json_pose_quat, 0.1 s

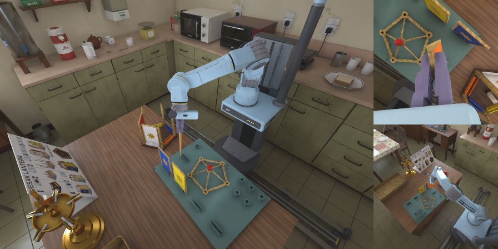R 696 46 297, 38 34 -86, 70 -71 3, 4. Base. Camera 1033 474 843, -48 -54 -69, -73 69 -3
{"arm": {"position": [0.696, 0.046, 0.297], "rotation": [0.086, -0.890, -0.371, -0.250], "gripper": 0.004}, "base": [0.000, 0.000, 0.000]}

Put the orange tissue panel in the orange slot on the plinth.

{"arm": {"position": [0.684, -0.004, 0.316], "rotation": [0.070, -0.918, -0.302, -0.249], "gripper": 0.001}}
